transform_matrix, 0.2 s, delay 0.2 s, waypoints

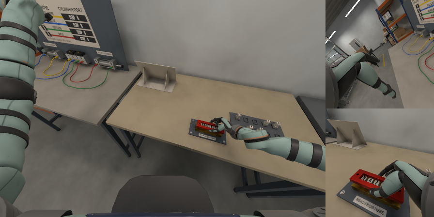R 408 -259 916, 20 61 -77, 95 -30 1, 25, tips 13 13 104, 12 64 105, 5 38 53. L 614 579 1231, 19 29 -94, -6 -95 -31, 81, tips 13 10 103, 18 -89 104, 3 -89 105. Base. Head 0 47. Camera 108 0 1427, 64 0 -77, 0 -100 0
right matrix: 0.222 0.955 0.197 0.408 0.734 -0.297 0.611 -0.259 0.642 0.009 -0.767 0.916; gripper: 0.025; thumb: 0.013 0.013 0.104; index: 0.012 0.064 0.105; middle: 0.005 0.038 0.053
left matrix: 0.981 -0.057 0.188 0.614 -0.111 -0.950 0.292 0.579 0.162 -0.307 -0.938 1.231; gripper: 0.081; thumb: 0.013 0.010 0.103; index: 0.018 -0.089 0.104; middle: 0.003 -0.089 0.105
base: 0.000 0.000 0.000
head: 0.002 0.812

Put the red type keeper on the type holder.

right matrix: 0.220 0.957 0.187 0.408 0.736 -0.289 0.613 -0.259 0.641 0.003 -0.768 0.905; gripper: 0.010; thumb: 0.015 0.037 0.099; index: 0.015 0.040 0.099
left matrix: 0.981 -0.057 0.188 0.614 -0.111 -0.950 0.291 0.580 0.162 -0.307 -0.938 1.231
base: 0.000 0.000 0.001
